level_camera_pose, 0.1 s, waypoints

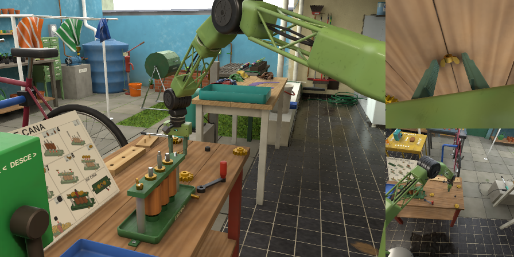R -61 519 1344, 0 100 0, -95 0 32, 52. Base. Camera 524, 0 29 96, 100 0 0
R485630586500600500405500532052 B500500500

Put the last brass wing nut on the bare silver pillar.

R485630586500600500406500533012
